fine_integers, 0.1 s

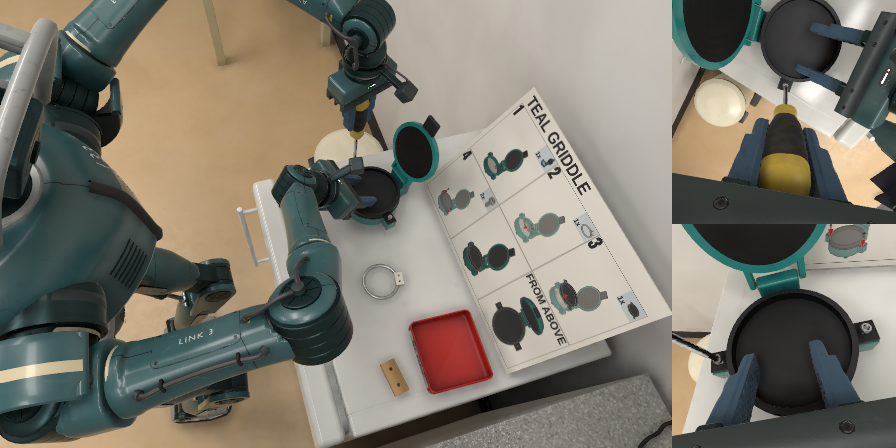R 524 91 909, 69 22 -69, 31 -95 0, 46. L 521 165 1049, 0 -1 -100, -92 -40 0, 29. Base. Camera 328 -354 1743, 14 41 -90, 97 -23 4
52424,9127,90929,-27443,-4329,-11789,4572,52135,16549,104914,26230,-17187,63,2885,0,0,0

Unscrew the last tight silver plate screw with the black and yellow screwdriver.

52327,9028,89851,-27615,-4335,-11467,4572,52228,16585,106014,26252,-17107,104,44,-7,-15,0
